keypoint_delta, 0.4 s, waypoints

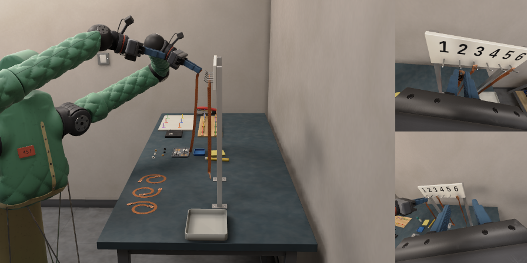R -134 178 1544, 91 31 27, 28 0 -96, 50. L -3 273 1815, 85 48 -19, -22 0 -98, 13. Camera 790, 0 28 96, 100 2 0

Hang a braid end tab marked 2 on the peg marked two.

R500500500 L506496500504497513498497487
